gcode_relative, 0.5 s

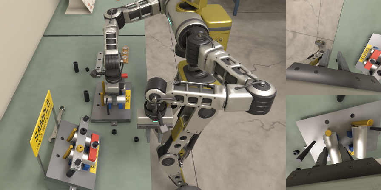R 361 103 59, 0 -7 -100, -10 -99 7, 36. L 240 450 173, 0 0 -100, 100 -10 0, 26. Base. Camera 355 1099 924, -9 -76 -65, -99 12 0

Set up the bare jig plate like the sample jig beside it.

T1 G91 G1 X2.6 Y0.1 Z-0.1 A0.0 B0.0 C0.0 S25.6
